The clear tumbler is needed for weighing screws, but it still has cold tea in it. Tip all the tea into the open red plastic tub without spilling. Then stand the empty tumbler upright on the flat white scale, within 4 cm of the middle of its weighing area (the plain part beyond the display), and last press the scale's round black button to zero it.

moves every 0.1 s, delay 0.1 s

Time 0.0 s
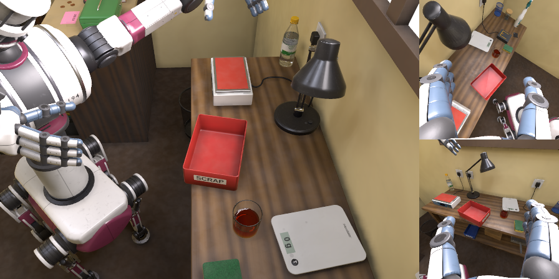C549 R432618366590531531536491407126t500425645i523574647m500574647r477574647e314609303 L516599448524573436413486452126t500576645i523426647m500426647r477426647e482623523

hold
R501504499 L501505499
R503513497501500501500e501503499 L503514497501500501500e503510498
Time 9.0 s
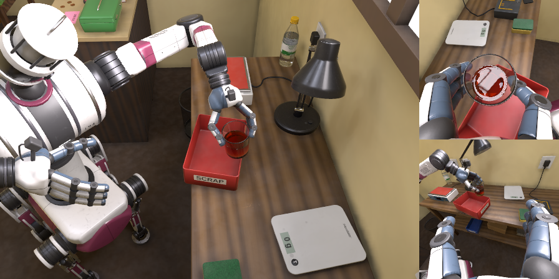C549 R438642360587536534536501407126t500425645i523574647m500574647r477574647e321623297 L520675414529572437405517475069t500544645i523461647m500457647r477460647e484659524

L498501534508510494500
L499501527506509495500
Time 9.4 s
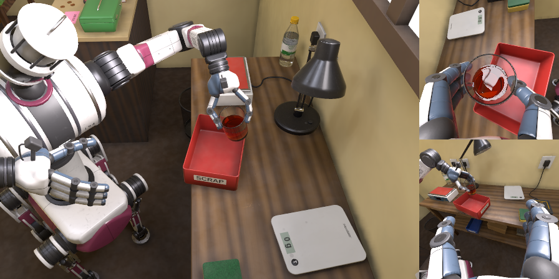C549 R438642360587536534536501407126t500425645i523574647m500574647r477574647e321623297 L519675428528575440404527490069t500544645i523461647m500457647r477460647e477668530

L500500507
hold
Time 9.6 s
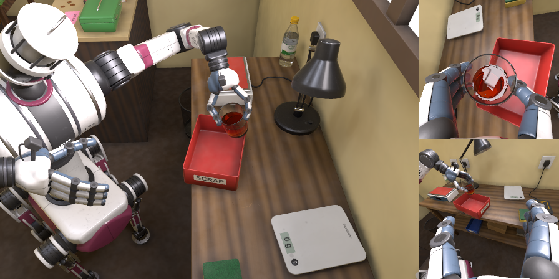C549 R438642360587536534536501407126t500425645i523574647m500574647r477574647e321623297 L518676432527576441405530495069t500544645i523461647m500457647r477460647e475669531

L500499500501500500500
hold
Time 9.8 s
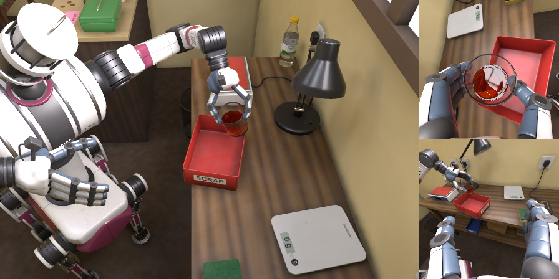C549 R438642360587536534536501407126t500425645i523574647m500574647r477574647e321623297 L519676433527576441405531495069t500544645i523461647m500457647r477460647e475670531

L500498500501501499500
L501498500502503497500
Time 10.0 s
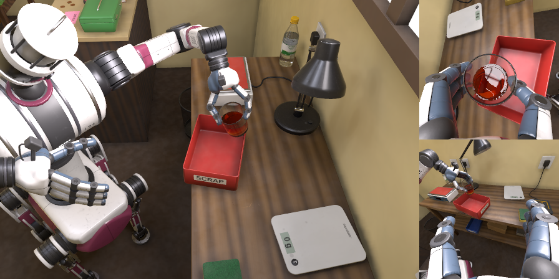C549 R438642360587536534536501407126t500425645i523574647m500574647r477574647e321623297 L519676433527577442405531496069t500544645i523461647m500457647r477460647e475669531

L502498499503507495500
L503499497505512492500
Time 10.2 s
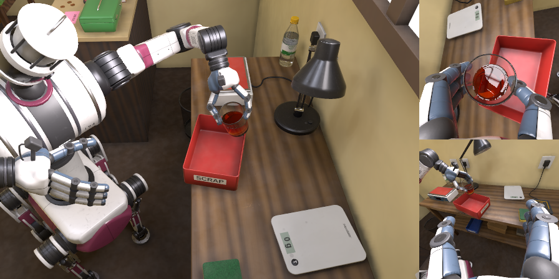C549 R438642360587536534536501407126t500425645i523574647m500574647r477574647e321623297 L519676433527577442405532498069t500544645i523461647m500457647r477460647e475669530

L504499495507516489500
L504499493508518487500
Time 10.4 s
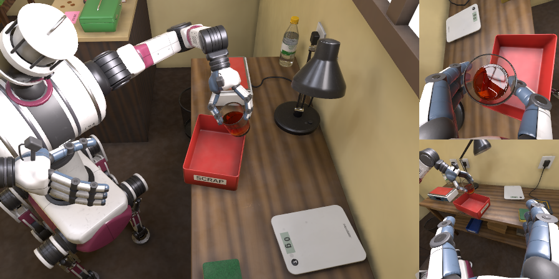C549 R438642360587536534536501407126t500425645i523574647m500574647r477574647e321623297 L519676432527577442407537507069t500544645i523461647m500457647r477460647e476668530

L503499493507519485500
L502500493505519484500
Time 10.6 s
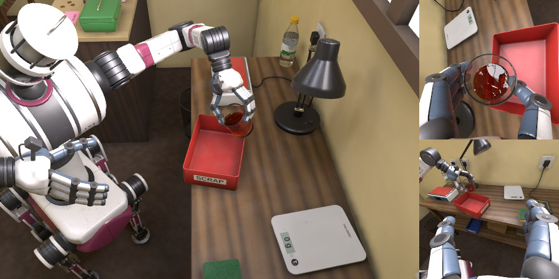C549 R438642360587536534536501407126t500425645i523574647m500574647r477574647e321623297 L520676430526578443413545521069t500544645i523461647m500457647r477460647e478666529

L501501493504519484500
L501502494504518485500
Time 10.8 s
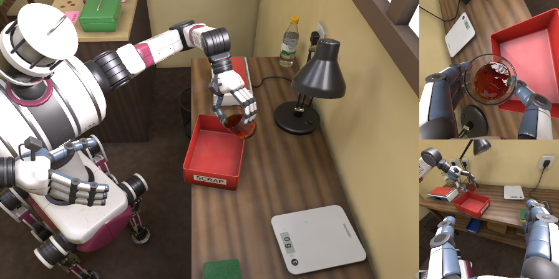C549 R438642360587536534536501407126t500425645i523574647m500574647r477574647e321623297 L521676429527577443423553535069t500544645i523461647m500458647r477460647e478666529

L500502494503516486500
L500502495501514487500
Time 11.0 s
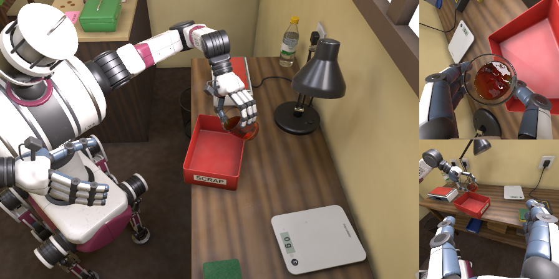C549 R438642360587536534536501407126t500425645i523574647m500574647r477574647e321623297 L521676428528576441432559544069t500545645i523461646m500458647r477460647e478666529

L499502496500513487500
L499503497500512487500
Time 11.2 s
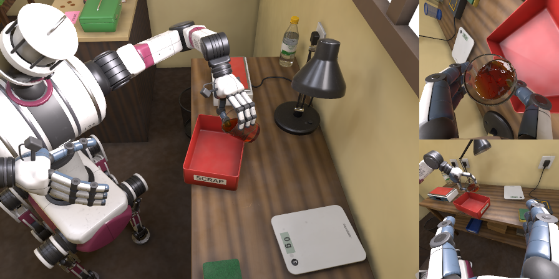C549 R438642360587536534536501407126t500425645i523574647m500574647r477574647e321623297 L521677426529574439446565554069t500545645i523462646m500458647r477460647e478667529

L499503497499511487500
L498504498499511488500
